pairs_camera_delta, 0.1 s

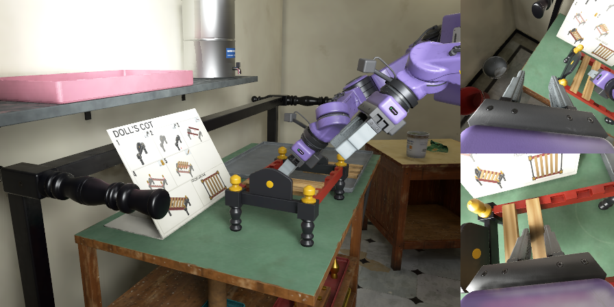R 137 59 1063, -54 69 48, 47 -23 86, 29. L 215 -14 765, -69 68 24, 9 -25 96, 50. Base. Camera 1204, -1 -97 -25

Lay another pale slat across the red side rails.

R: position x=+0 y=+3 z=+2 rotation rx=-0.1 ry=+0.2 rz=+0.0 grip=-29 | L: position x=+0 y=+0 z=+0 | base forward=+0 left=+0 turn_left=+0.0
